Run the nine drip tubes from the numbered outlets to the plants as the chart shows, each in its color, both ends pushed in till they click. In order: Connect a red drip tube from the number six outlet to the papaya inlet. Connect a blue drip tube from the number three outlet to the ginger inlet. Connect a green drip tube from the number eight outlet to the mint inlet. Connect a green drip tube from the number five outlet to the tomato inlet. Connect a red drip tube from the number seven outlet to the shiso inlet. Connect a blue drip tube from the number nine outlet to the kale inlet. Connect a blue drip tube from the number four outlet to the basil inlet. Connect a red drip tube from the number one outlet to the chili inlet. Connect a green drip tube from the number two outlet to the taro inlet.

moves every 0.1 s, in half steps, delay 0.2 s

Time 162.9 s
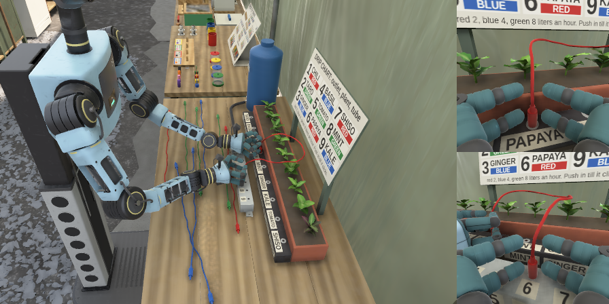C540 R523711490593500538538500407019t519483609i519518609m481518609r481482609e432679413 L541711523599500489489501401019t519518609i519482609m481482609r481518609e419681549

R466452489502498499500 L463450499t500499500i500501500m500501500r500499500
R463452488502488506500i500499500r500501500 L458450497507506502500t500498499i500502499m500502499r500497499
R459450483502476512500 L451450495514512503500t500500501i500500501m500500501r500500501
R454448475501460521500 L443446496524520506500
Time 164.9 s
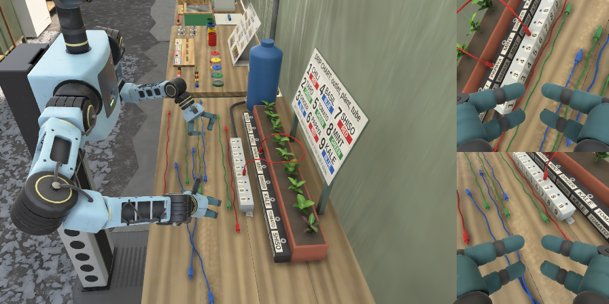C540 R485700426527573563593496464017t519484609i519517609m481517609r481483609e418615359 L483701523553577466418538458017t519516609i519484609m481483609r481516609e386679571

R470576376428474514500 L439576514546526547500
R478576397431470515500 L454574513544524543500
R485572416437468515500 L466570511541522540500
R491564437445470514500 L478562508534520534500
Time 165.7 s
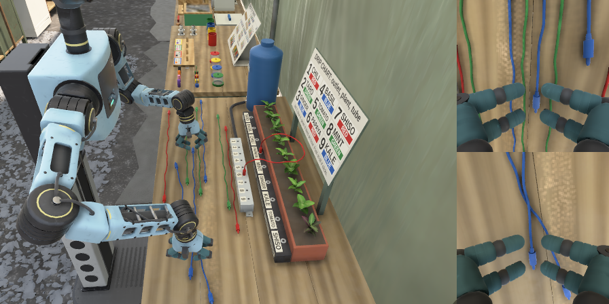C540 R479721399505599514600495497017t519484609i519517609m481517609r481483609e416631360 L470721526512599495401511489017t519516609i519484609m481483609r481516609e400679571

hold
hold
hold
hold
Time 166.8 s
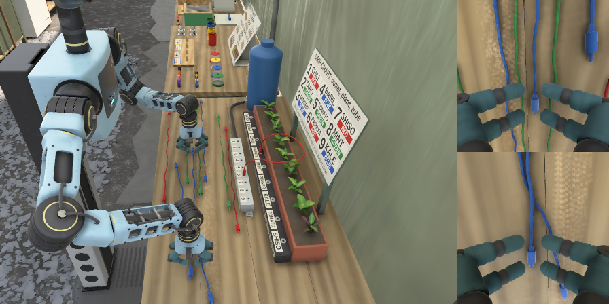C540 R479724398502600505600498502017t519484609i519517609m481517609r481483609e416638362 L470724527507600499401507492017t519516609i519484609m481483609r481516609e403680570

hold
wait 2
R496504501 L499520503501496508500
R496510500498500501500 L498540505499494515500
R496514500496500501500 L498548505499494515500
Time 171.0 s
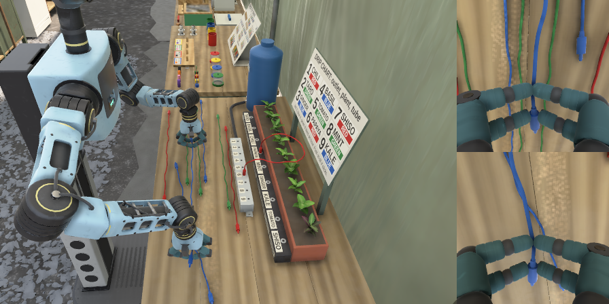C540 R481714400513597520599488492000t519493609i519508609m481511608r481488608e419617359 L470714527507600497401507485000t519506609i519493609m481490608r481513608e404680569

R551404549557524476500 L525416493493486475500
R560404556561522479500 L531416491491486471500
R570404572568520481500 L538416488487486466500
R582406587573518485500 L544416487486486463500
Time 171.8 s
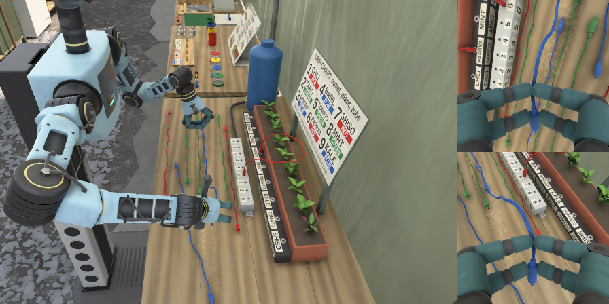C540 R501686422537562569591488461000t519493609i519508609m481511608r481488608e418616358 L483689523541591488412535468000t519506609i519493609m481490608r481513608e408680567

R599450621570516510500 L559450486457502437500
R592462619562518511500 L555460488453506437500
R582474614551520511500 L551470489448510441500
R573486609540524510500 L548480491445512444500
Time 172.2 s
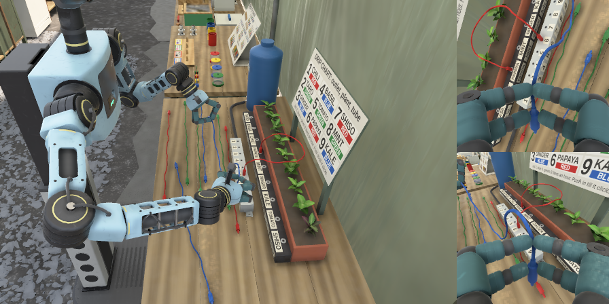C540 R517677440541534584588509453000t519493609i519508608m481511608r481488608e426639364 L493680520565570471426552458000t519506609i519493609m481490608r481513608e399681568

R567496603531528508500 L545490494440512450500
R561506599522532507500 L544498496438510455500
R556512592514536503500 L541506502436506462500
R549518584508538499500 L540512504437500468500
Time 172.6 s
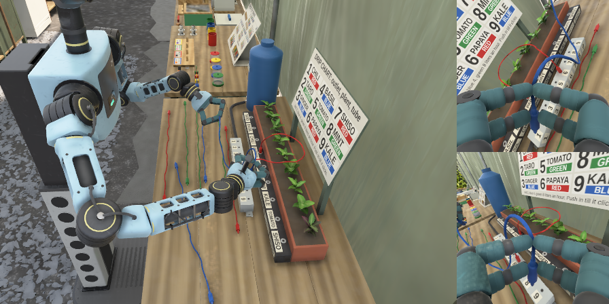C540 R528676456551521584581523445000t519493609i519508608m481511609r481488608e434651374 L501677517577539450437557447000t519506609i519493609m481490608r481513608e390680570

R541524574502538495500 L539518507440492478500e519476551
R534528566499538492500 L538524509446486486500e532476550
R529530560496538489500e555494539 L537532512451478495500e539480541
R527536554492538484500e553502549 L537540512454470502500e534494515
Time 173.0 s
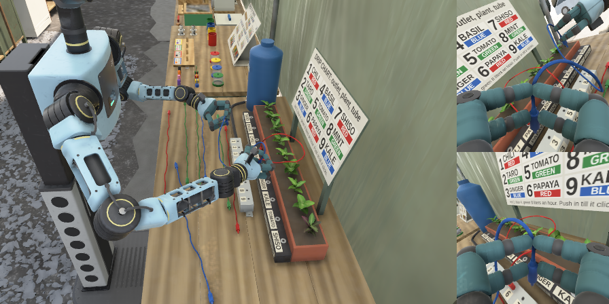C540 R536679468566518573569524431000t519493609i519508608m481511609r481488608e441653380 L507678516581510442445545430000t519506609i519493609m481490608r481513608e391677577

R525546550486542480500e543524563 L538546509455458506500e498536426
R525552548484544474500e532544580 L537554507457448510500e467564333
R521558543483546472500 L534560506460436513500
R518560536482544470500 L531568508464432513500
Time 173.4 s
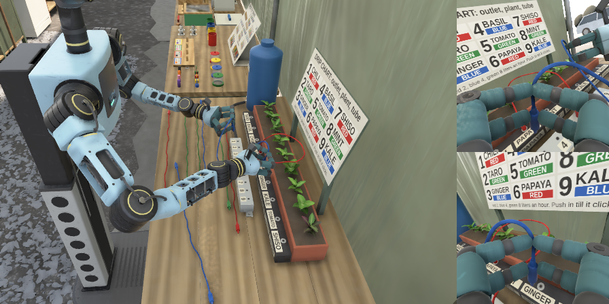C540 R541684474579515559557516419000t519493609i519508608m481511609r481488608e447654386 L513683518589499454456528415000t519506609i519493609m481490608r481513608e395676577

R515564529483538472500 L526574507473434514500
R514566525486530475500 L522576507481444512500
R512568521 L519576504488462509500
R513566517495510491500 L516572503
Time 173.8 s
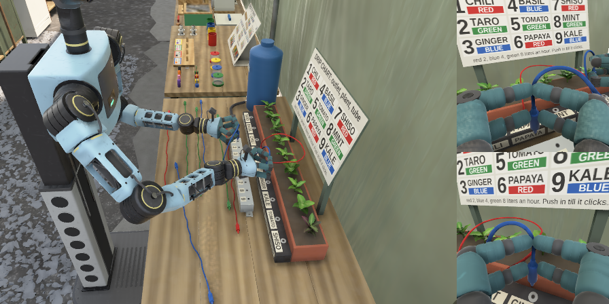C540 R545695479593505538538500407000t519493609i519508608m481511609r481488608e449665403 L519693520599499489490508401000t519506609i519493609m481490608r481513608e390685541

R511558511 L512562504
R507548506 L508550505
R503530503 L504532505
R500516500
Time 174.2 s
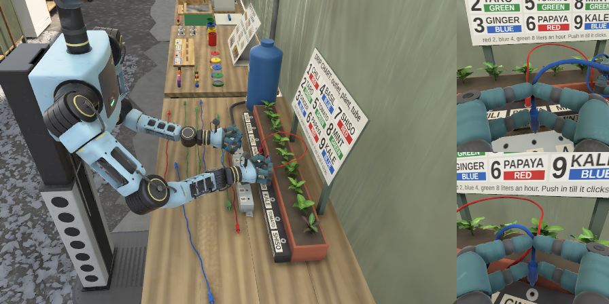C540 R547703481594502534534497406000t519493609i519507608m481511609r481488608e449667411 L522703521600501498498505400000t519506609i519493609m481490608r481513608e394685541

hold
hold
hold
R498490501500494504500 L497490499504508499500
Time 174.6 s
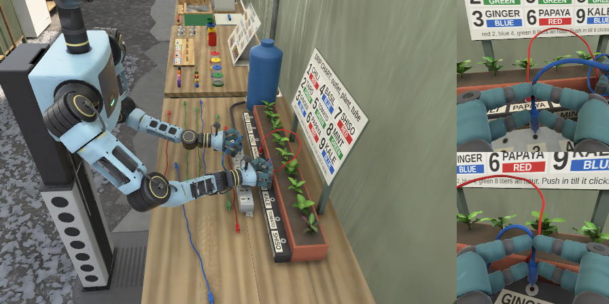C540 R547706481594502533533497406000t519493609i519507608m481511609r481488608e450668413 L522706521600501499498505400000t519506609i519493609m481490608r481513608e396685544

R498480501499488509500 L497478497509518496500
R497464499497476514500e514470446 L493462498517532494500
R494450496496466519500e517456427 L489450500522542492500
R486438492494454524500 L482438503531554491500
R480432486492446529500 L474432505538560492500
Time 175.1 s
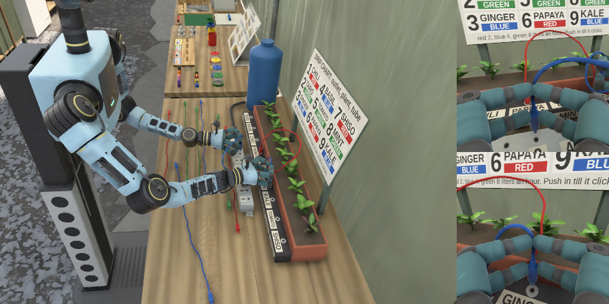C540 R547703481591507540540498408000t519493609i519507608m481511609r481488608e451665407 L522703521599500489489510401000t519506609i519493609m481490608r481513608e396685552

R468428478490440530500 L466432511544564498500
R456430469486438526500 L457436516551562504500
R446434458483440523500 L449444524555558516500
R437440453480442520500 L442450528559552525500
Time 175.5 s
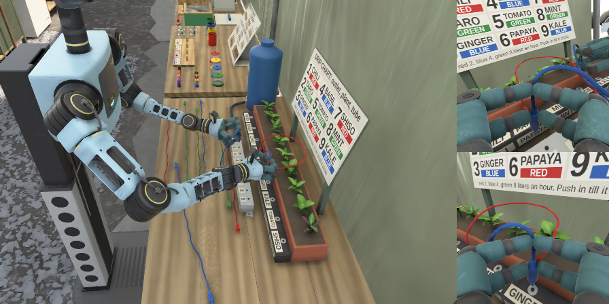C540 R544694479576521562563502422000t519493609i519507608m481511609r481488608e453653392 L518693521592502460461529413000t519506609i519493609m481490608r481513608e400676577

R430448445476446516500 L437458530561544532500
R426458440473450512500 L434464534562540539500
R422468435469454509500 L433474538561534543500
R419478432466458506500 L433482544560530550500
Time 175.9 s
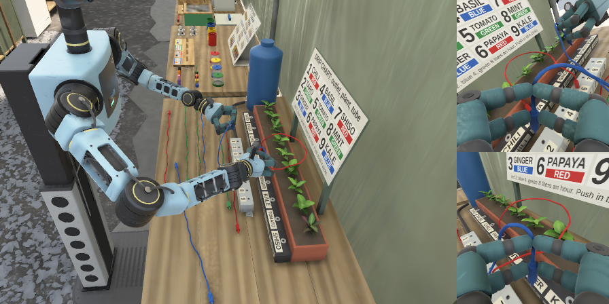C540 R535686473552536577582502443000t519493609i519507608m481511609r481488608e450643381 L510686525576528442436546438000t519506609i519493609m481490608r481513608e401662595

R413486428461464504500 L432492551558526553500
R407494424456466504500 L429500557559522555500
R400504416448468503500 L425508562558520557500
R393516410441470503500 L422516566558518557500
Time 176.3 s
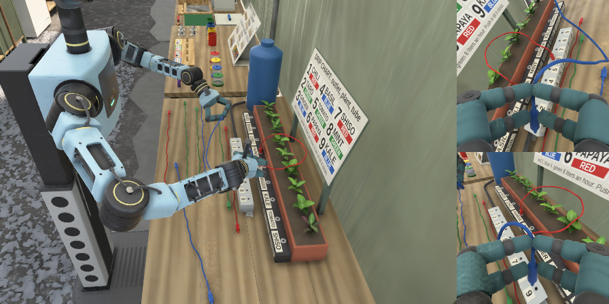C540 R522683463534551579592496462000t519493609i519507608m481511609r481488608e444634372 L500685531556562445417542464000t519506609i519493609m481490608r481513608e405649603

R391530404434472506500 L422528572557516555500
R390544402428472508500 L425538573556514552500
R396556407424474509500 L431550571551510545500
R405566414421474513500 L439560566546508538500
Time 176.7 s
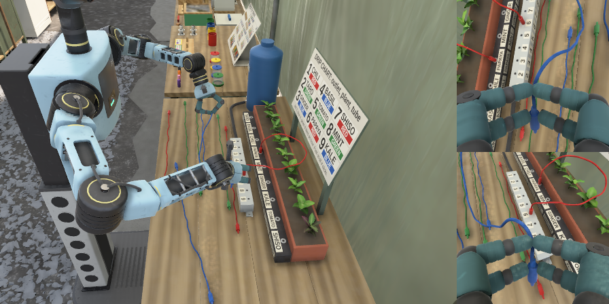C540 R506686449523573564597488479000t519493609i519507608m481511609r481488608e436627365 L488688541530589464405525482000t519506609i519493609m481490608r481513608e409644605

R421572427424476514500 L450566555540506532500
R437574440429478516500 L461568545535504525500
R454570458437482515500 L472566532529502521500
R469562469445484514500 L480560520523500515500
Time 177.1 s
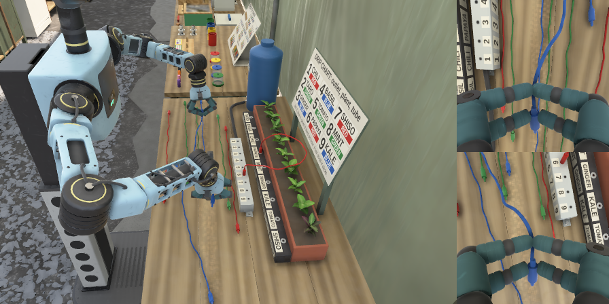C540 R491697436511594533599490497000t519493609i519507608m481511609r481488608e434626364 L478698551510598485401508490000t519506609i519493609m481490608r481513608e411645604

R480552482456488513500 L487550511517500511500
R489540489467492508500 L491538505514500508500
R492526495479496506500 L494524502
L496512501
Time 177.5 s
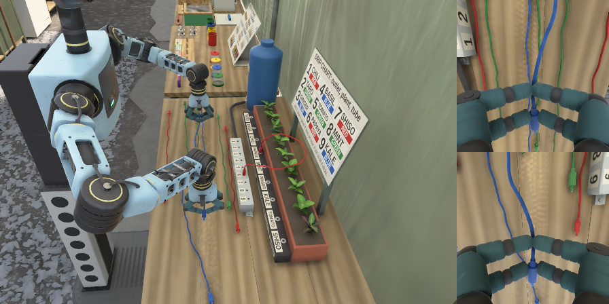C540 R486707430502600507600498507000t519493609i519507608m481511609r481488608e441630369 L475707555501600497400501491000t519506609i519493609m481490608r481513608e413649602

hold
hold
hold
hold
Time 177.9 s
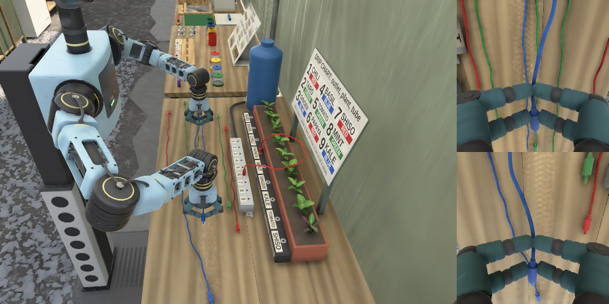C540 R486709429500600500600500508000t519493609i519507608m481511609r481488608e443631370 L475709555500600500400500492000t519506609i519493609m481490608r481513608e414650601

R502488499506512500500 L501488502493486498500
R503478497513526499500 L503476503486472497500
R507468495519538499500 L505468507481460496500
R506464493523542498500 L503464507479458495500
R505464496525536497500 L501464504479468495500
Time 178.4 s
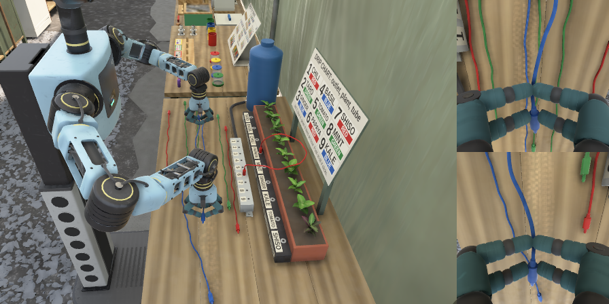C540 R486707429500600503600500501000t519493609i519507608m481511609r481488608e441630369 L475708556501600497401500484000t519506609i519493609m481490608r481513608e412648602

R504464500526526496500 L502464499478480493500
R505456507535520495500 L500458494474490493500
R509446512545518494500 L499448487467496491500
R516434520557520491500 L499436481457498488500
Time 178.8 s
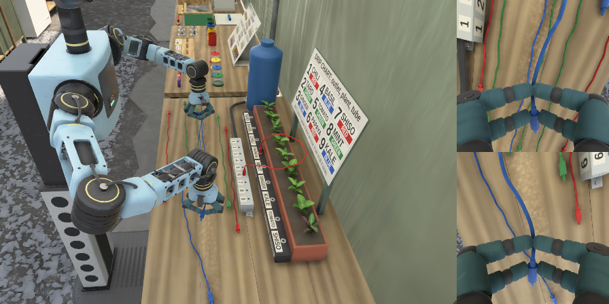C540 R487703429503599514599500484000t519493609i519507608m481511609r481488608e437628366 L476703556505599487405500468000t519506609i519493609m481490608r481513608e409646605

R523426528565522490500 L501428474448496488500
R534422539571524490500 L502422465440494484500
R546422547573526490500 L503422458436490484500
R558426557572526488500 L509424452433488481500
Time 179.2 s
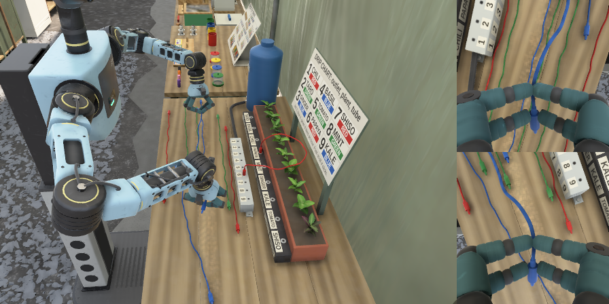C540 R489694432509592539597502474000t519493609i519507608m481511609r481488608e429624362 L476694553510594468406499466000t519506609i519493609m481490608r481513608e404639608

R567430564572526486500 L514430446430484479500
R574440572567524485500 L523436442429480476500
R578448577563524485500e541528519 L530446439429474476500
R585462583556524483500e553536527 L541458439431468475500e491514499
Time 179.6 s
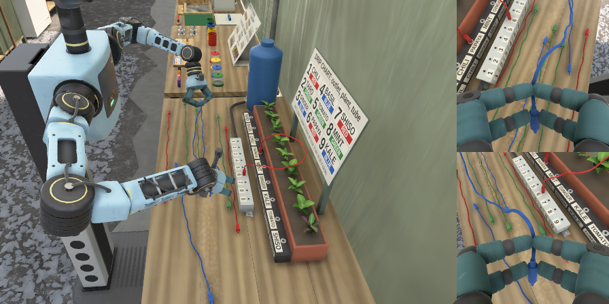C540 R497682441520571568593509464000t519493609i519507608m481511609r481488608e426623361 L477682545521577440408495462000t519506609i519493609m481490608r481513608e398629611

R589474588549528483500 L550472440434462473500
R592488591540532483500 L564486442441454475500
R593502593533538481500 L575502444448446477500
R589516588525544480500 L582514445459440477500
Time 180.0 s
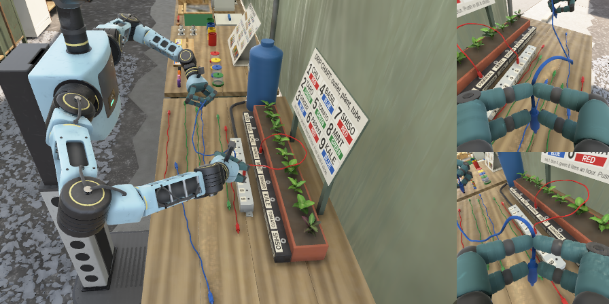C540 R512674456536542583588515455000t519493609i519507608m481511609r481488608e436630366 L485674534542543420414490450000t519506609i519493609m481490608r481513608e396631611

R582526582518548480500 L583524449469436480500
R574536570512550481500 L579532453480436482500
R564542561507550478500 L574538459491434482500e574554464
R558552553503552475500e547562579 L569548468501432480500e573566449
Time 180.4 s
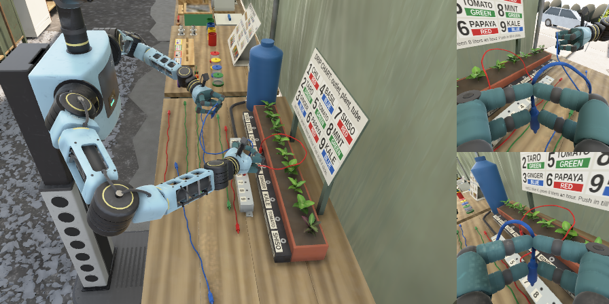C540 R527676469557527578578514439000t519493609i519507608m481511609r481488608e445640375 L498675527569521431432486428000t519506609i519493609m481490608r481513608e399648605

R553558549500554472500e537578591 L564560472510430481500
R548564542499556470500 L559570475516428479500
R541570536497556469500 L554574478519428478500
R534576528498552471500 L544576481519434478500
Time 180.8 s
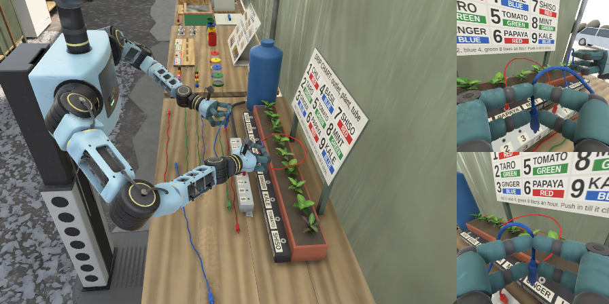C540 R538683476578517560560507420000t519493609i519507608m481511609r481488608e451651387 L511682523590512459460491409000t519506609i519493609m481490608r481513608e409659596

R527578522498544473500 L537576484520442480500
R522578517499530479500 L529578487515460484500
R518578514 L524578491e527534424
R512570510 L518568496
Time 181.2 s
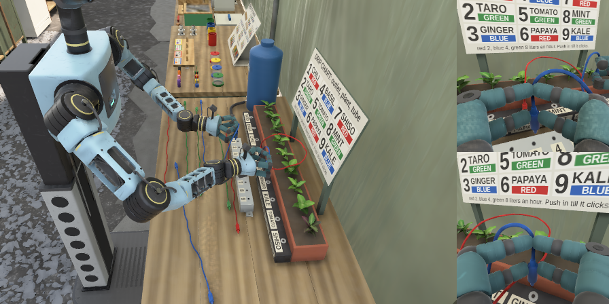C540 R545694480593504538538499407000t519493609i519507608m481511609r481488608e452663404 L519694522600503492492503400000t519506609i519494609m481490608r481513608e413674578

R509558507 L512554498
R503536503 L506534500
L502518499
hold
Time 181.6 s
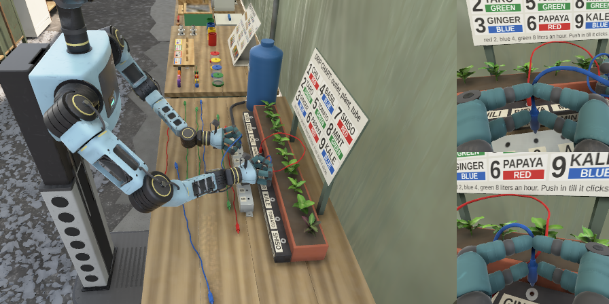C540 R547705481594501533533497406000t519493609i519507608m481511609r481488608e452666413 L522704521600500499499506400000t519506609i519494609m481490608r481513608e416676571

hold
R498500501
hold
hold
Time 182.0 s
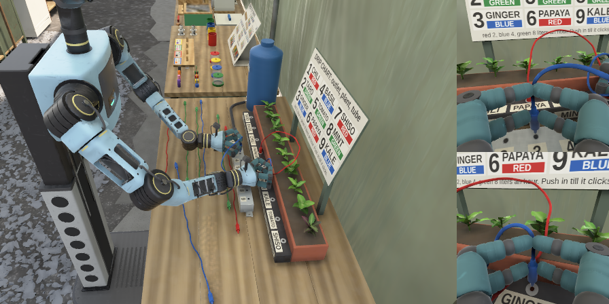C540 R547706481594501533533497406000t519493609i519507608m481511609r481488608e452666414 L522706521600500499499506400000t519506609i519494609m481490608r481513608e416676571

hold
hold
L497498499
hold
hold
L499498498
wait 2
L497498499
hold
Lt500494495
hold
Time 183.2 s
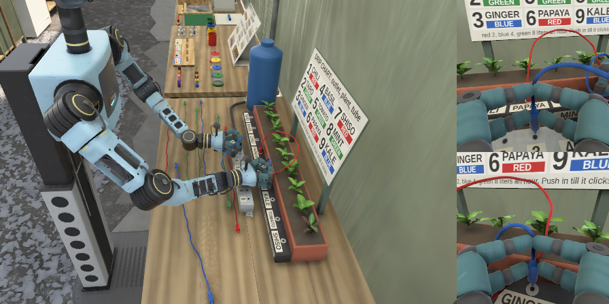C540 R547706481594501533533497406000t519493609i519507608m481511609r481488608e452666414 L522706521600500499499506400000t519506610i519494608m481490608r481513608e416676571

hold
hold
hold
hold
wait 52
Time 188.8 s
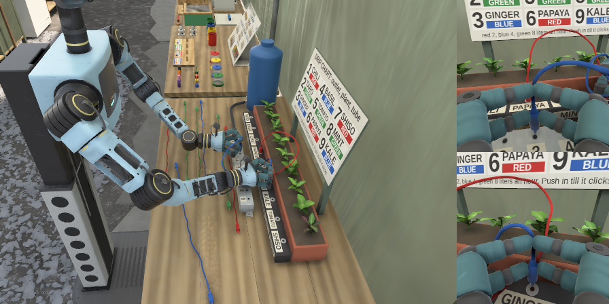C540 R547706481594501533533497406000t519493609i519507608m481511609r481488608e452666414 L522706521600500499499506400000t519507610i519494608m481490608r481513608e416676571

hold
hold
hold
hold
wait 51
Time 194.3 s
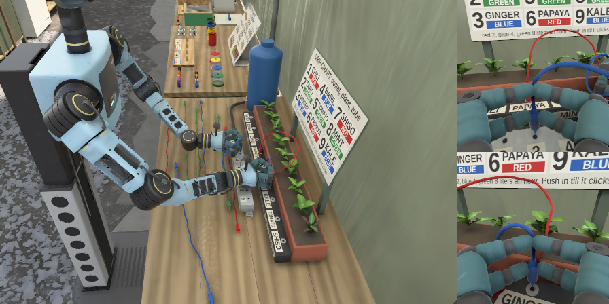C540 R547706481594501533533497406000t519493609i519507608m481511609r481488608e452666414 L522706521600500499499506400000t519506609i519494608m481490608r481513608e416676571

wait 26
R497482493 L497482508
R498464484 L497466514498502501500
R497450475504496505500 L495452521491510505500
R498446471511490511500e504470432 L496446523483522511500
R495444470516480520500 L494444524475538518500
R495442470520474525500 L494442524470550522500
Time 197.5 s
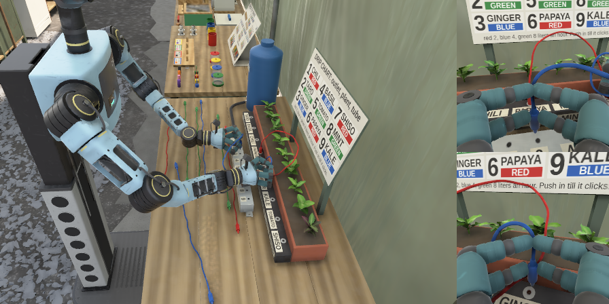C540 R547702479594502534534498406000t519493609i519507608m481511609r481488608e451664407 L522701523600502497496504400000t519506609i519494608m481490608r481513608e415674576

R491440469522468530500 L491438522469560525500
R489438470523464532500 L491438521472564528500
R487436471519462533500 L490438519481566529500
R485438471515460533500 L490438519489564528500
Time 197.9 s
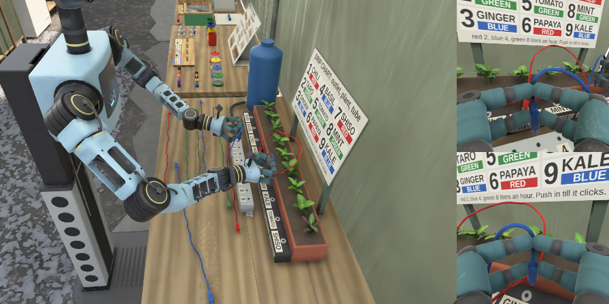C540 R547694474588510546545513412000t519494609i519507608m481511609r481488608e452657394 L521693526595511471472487405000t519506609i519494608m481491608r481513608e413664591

R482436470508456533500 L489436517500564528500e514426548
R478434470503452535500 L487432518509566531500
R474428471493448537500 L487430518523564532500
R470424471482448537500 L486428520534560532500
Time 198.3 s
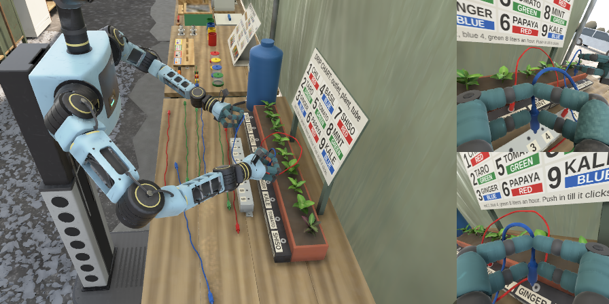C540 R544685471574520564559528424000t519494609i519507608m481511609r481488608e450648384 L519684527578521440445476420000t519506609i519494608m481491608r481513608e414652600

R463422471468448535500 L488426524545548534500
R458422469455454534500 L488424526553536533500
R453420466444464532500 L492422529558518534500
R450420463436476528500 L495422532560500533500
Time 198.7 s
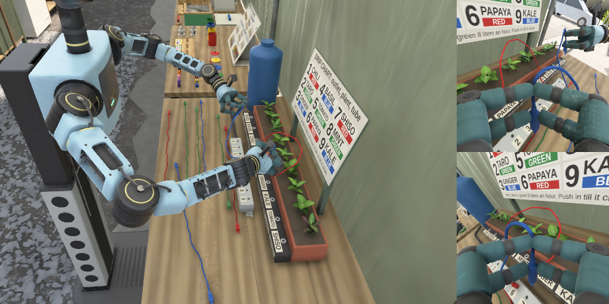C540 R540675467552536577570534437000t519494609i519507608m481511609r481488608e451639380 L517675529554539426428476435000t519506609i519494608m481491608r481513608e419641603

R450422459435496525500 L496424534557478532500
R452426458437512520500 L498424535549462528500
R456432457446528516500 L498430535539450524500
R461438459457538510500 L499434530529444519500
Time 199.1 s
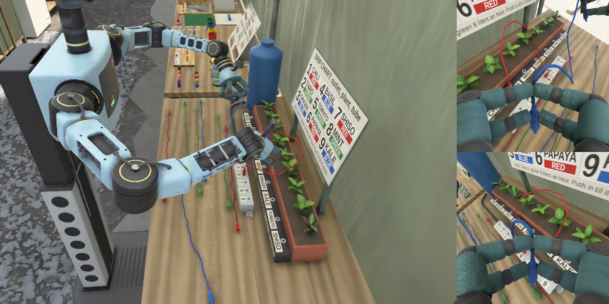C540 R531663462532567567574526438000t519494609i519507608m481511609r481488608e454620377 L516663534541571442430484431000t519506609i519494608m481491608r481513608e427628604

R468446465467542508500 L497444527521446516500
R472454472476540505500 L496454523513452512500
R479464478484534504500 L496464519508460510500
R483472483488528502500 L497474514505470507500
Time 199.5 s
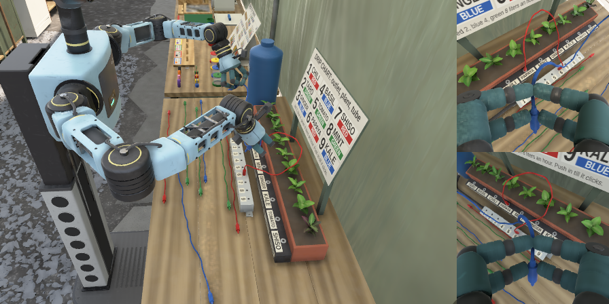C540 R526654455537582543560514422000t519494609i519507608m481511609r481488608e452612376 L515654539545583466453489412000t519506609i519494608m481491608r481513608e430622603

R488480490 L497482508
L497490503503490501500
hold
R497498499
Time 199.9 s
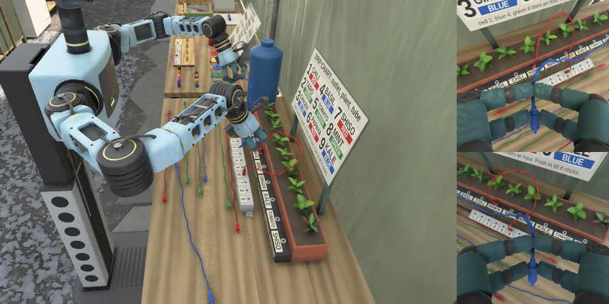C540 R523650453542585533548510413000t519494608i519507608m481511609r481488608e452610375 L515650542546585475467490406000t519506609i519494608m481491608r481513608e432621602

hold
hold
hold
hold
R496500500
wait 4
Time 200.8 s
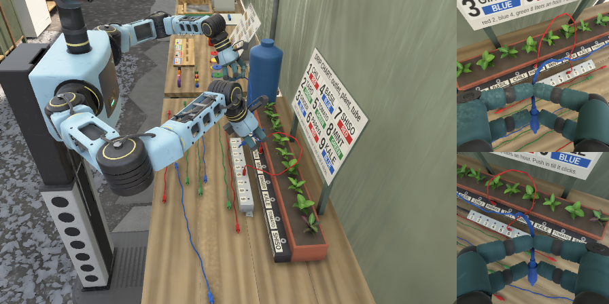C540 R523650452542585532548509413000t519494608i519507608m481511609r481488608e452610375 L515650542547585476468491406000t519506609i519494609m481491608r481513608e432621602

R509494514504496499500 L511494489497504499500
R523486532507492497500 L527488475495508498500
R543480558515484494500 L550480456490516495500
R558476581523476493500 L569476440484522491500
R574476598534466489500 L581478427474534486500e557510453
